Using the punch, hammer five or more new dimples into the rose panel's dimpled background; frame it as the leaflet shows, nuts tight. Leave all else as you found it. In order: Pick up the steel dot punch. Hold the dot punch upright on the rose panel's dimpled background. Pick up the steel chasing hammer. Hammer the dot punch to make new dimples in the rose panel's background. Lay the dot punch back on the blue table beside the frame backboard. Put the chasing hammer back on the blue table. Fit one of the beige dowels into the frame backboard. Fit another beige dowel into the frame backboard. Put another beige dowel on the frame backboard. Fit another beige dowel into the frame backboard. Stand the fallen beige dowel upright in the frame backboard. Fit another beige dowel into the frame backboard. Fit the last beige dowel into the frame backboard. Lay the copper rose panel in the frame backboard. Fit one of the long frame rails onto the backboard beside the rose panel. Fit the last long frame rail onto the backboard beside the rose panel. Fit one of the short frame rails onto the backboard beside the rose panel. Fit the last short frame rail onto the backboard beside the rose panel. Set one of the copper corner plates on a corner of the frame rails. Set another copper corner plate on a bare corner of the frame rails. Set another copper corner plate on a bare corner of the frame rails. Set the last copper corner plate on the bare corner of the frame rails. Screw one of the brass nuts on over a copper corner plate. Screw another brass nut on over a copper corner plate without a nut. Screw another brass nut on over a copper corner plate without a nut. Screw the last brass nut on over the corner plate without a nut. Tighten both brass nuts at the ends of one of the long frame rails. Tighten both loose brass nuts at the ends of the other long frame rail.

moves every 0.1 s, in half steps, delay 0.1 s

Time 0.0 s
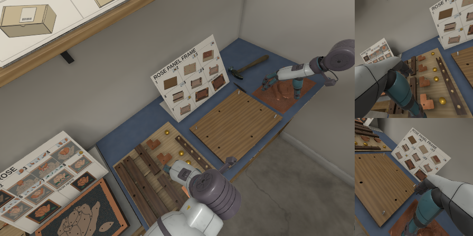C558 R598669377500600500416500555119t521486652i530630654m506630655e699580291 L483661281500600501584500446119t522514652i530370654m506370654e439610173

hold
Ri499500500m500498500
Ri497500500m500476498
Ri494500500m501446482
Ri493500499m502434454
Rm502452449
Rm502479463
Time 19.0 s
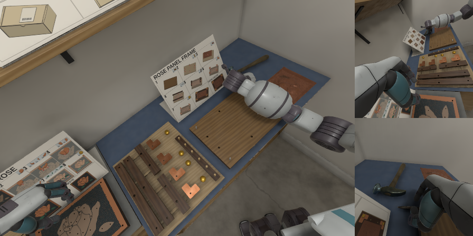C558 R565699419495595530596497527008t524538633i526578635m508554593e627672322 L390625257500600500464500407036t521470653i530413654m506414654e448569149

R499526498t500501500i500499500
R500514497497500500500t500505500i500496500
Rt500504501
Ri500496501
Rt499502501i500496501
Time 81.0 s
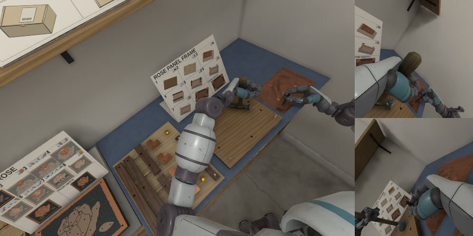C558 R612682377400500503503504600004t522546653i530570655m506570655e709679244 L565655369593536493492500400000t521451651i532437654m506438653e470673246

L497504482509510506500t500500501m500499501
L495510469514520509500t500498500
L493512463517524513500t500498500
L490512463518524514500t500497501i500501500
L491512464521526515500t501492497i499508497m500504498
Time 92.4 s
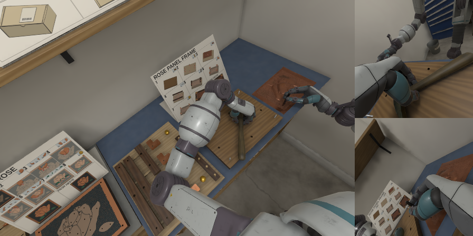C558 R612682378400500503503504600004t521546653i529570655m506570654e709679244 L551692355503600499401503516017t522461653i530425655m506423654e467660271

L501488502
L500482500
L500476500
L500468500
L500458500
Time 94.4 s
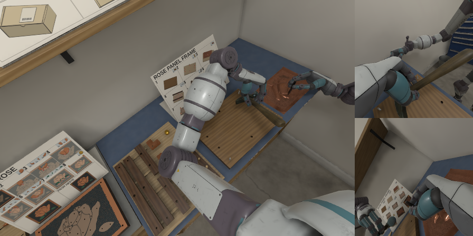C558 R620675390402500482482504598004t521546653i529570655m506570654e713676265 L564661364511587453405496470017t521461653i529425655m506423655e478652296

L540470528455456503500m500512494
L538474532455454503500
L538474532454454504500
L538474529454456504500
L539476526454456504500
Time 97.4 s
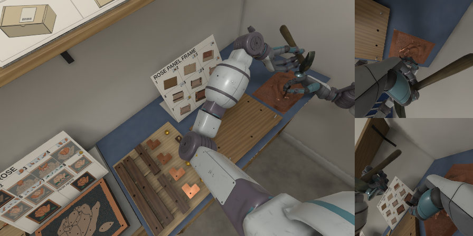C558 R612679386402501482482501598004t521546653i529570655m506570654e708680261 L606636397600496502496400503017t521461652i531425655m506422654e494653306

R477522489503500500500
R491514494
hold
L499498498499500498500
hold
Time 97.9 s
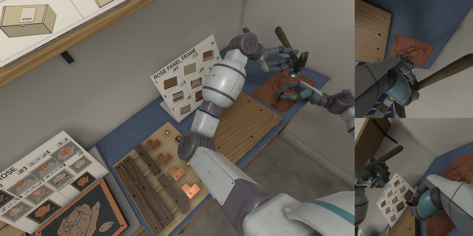C558 R607684384402501482482499598004t521546653i529570655m506570654e704682260 L604636398600496502496400504017t521461652i531425655m506422654e494653306

hold
Lt507467488
R500502500
hold
hold
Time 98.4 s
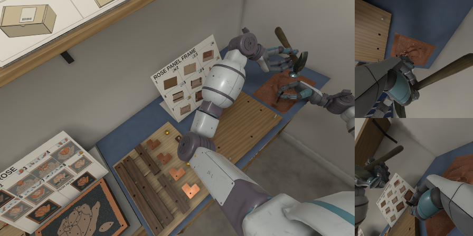C558 R607684384402501482482499598004t521546653i529570655m506570654e704682260 L604636398600495502495400504017t522460653i531425655m506422654e493653306

hold
L500522500
L501642502
L500726500
L499554498e501518484
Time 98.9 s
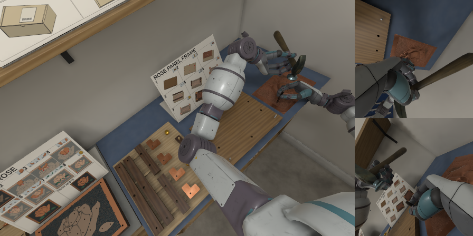C558 R607684383402501482482499598004t522546653i529570655m506570654e704682260 L604657398600496501496400504017t522461653i531425655m506422654e496662298

L500316500t507466486e477434554
R505492496 L511302487t501467486m500510496
R509490489 L522430472m500513495
R511494485 L514496482
R511498485
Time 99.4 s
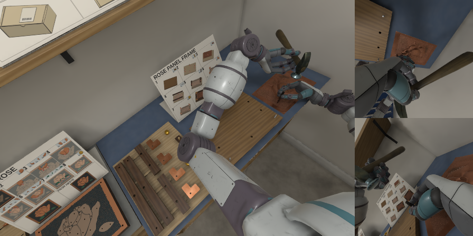C558 R609683382402501483483499598004t521546653i529570655m506570654e706681258 L607637395600496502496400504017t521460653i531424655m505421654e494654305

R507506490 Lt506468486
R504510495 L499522498
L500640500
L500726500
L500556497e503520483
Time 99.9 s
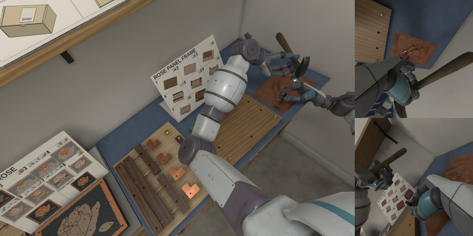C558 R610684380402501482482499598004t522546653i529570655m506570655e706681256 L606656395600496502496400504017t522460652i531424655m505422654e496663297

L502318499t507467487i498522491e480438554
R505492496 L512304489t501468487i498525490
R507488490 L522430472
R512492486 L516494481
R513498488
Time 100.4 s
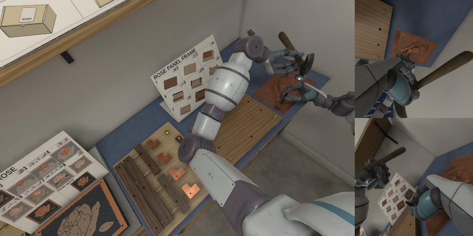C558 R611683379402501483482499598004t521546653i529570655m506570654e708681255 L609637392600496502496400504017t521459652i530423655m505421654e494655304

R509508491 Lt506468487i499524490
R502510496 L500522500
R500508497 L500642500
L500726500
L499556498e501520482
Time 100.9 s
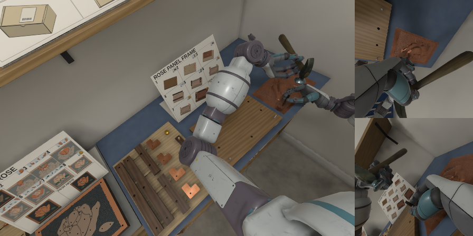C558 R613684377402501482482499598004t522546653i529570655m506570655e707681253 L609657392600496501496400504016t522459652i530423655m505421654e497664296

R501500502 L502316503e484436559
R505490504 L514304509t502469487m501511495e493424572
R510488503 L524430509
R514490509 L518496511
R516492515 Lm501514495
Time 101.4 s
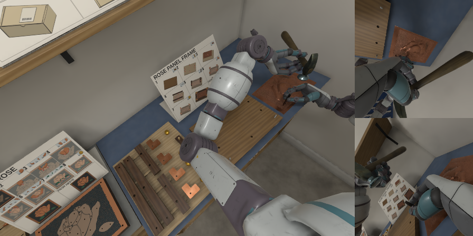C558 R614683378402501482482499598004t521546653i529570655m506570655e708680254 L612637394600496502496400504016t522458652i530422655m505421654e497654306

R511498509
hold
R499498498 Lt506469488m501515494
hold
hold
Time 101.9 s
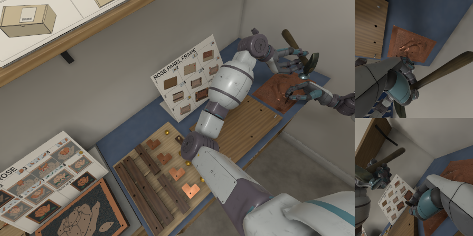C558 R616682380402501482482499598004t521546653i529570655m506570655e709680255 L612636394600495502495400504017t522458652i530423655m505421655e497654306

hold
R500500500
R500500500 Lt507469487
hold
hold
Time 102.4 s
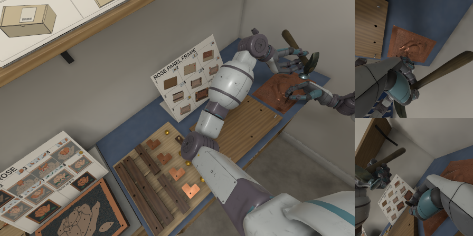C558 R616682380402501482482499598004t521546653i529570655m506570655e709680255 L612636394600495502495400504016t523459652i530422655m505421655e497654306

R500510500498500501500 L502500499
R502518499496500501500 L502524499
Re503498500 L502644499
L500726500
L499556498
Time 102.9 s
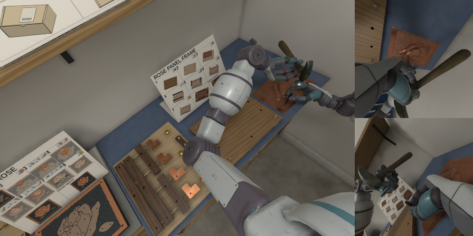C558 R616684380402500482482501598004t522546653i529570655m506570655e708680255 L613664394600495501495400504016t523459652i530423655m505422654e499664298

R501500502 L502316503e484438556
R507490502 L514304509t500469487m501510495
R510486503 L524428509
R513492511 L518496511
R515498517 Lm501514495
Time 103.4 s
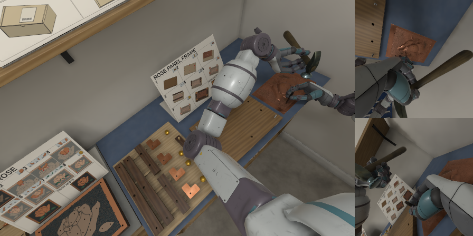C558 R618683381402500482483501598004t521546653i529570655m506570655e710679256 L616637396600496502496400504016t522458652i530422655m506420654e500654309

R510508510
R504512502 L499520498t505470488
R500510497 L499640498
L499726498
L499556498e501520482
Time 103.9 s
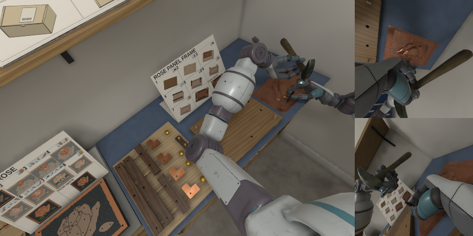C558 R619684382402500482482501598004t522545653i529570655m506570655e709680256 L616664396600495501495400505016t523459652i530423655m506422655e502663300

R501500502 L502316503t506468487i499524491e484434556
R504490502 L511304512t499483492i499518493e495420571
R508486501 L524432509i499519493
R514492509 L518496511t500482492m500501500
R517498517 Lt501481492i501520492m500502500
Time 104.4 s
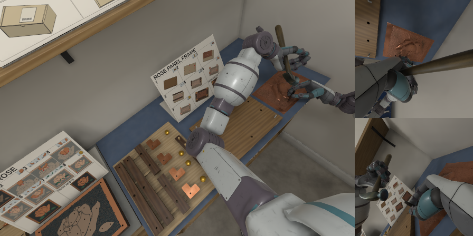C558 R621683383402500482482501598004t521546653i529570655m506570655e710679257 L619637399600495502495400504000t523444648i528431653m507434650e503653310

R511508512 Li501520492m500504500
R502508503 L499496498t502480491i501521491
Li501522491m500505499
L502498499498500504500t503479490
Rt500514496m501493497 Li500522490m500505498
